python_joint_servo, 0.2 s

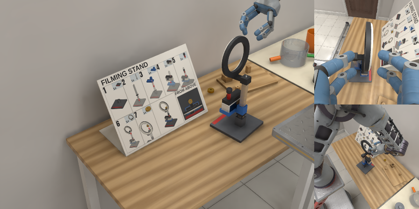R joints 27 32 111 40 75 -62, 622 -44 372, -11 76 -65, 98 17 3, 41, tips 19 -29 146, 18 29 146, -18 28 146, -18 -28 146. Torso joints 554. Camera -223 996 1030, 65 -47 -60, -60 -80 -2
arm.servo_j([0.468, 0.564, 1.939, 0.700, 1.314, -1.085])
arm.gripper.move(0.041)
arm.move_thumb(0.019, -0.029, 0.146)
arm.move_index(0.018, 0.029, 0.146)
arm.move_middle(-0.018, 0.028, 0.146)
arm.move_ring(-0.018, -0.028, 0.146)
torso.move(0.554)

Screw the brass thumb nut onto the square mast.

arm.servo_j([0.448, 0.592, 1.859, 0.631, 1.303, -1.189])
arm.gripper.move(0.043)
arm.move_index(0.018, 0.030, 0.146)
arm.move_middle(-0.018, 0.029, 0.146)
arm.move_ring(-0.018, -0.030, 0.146)
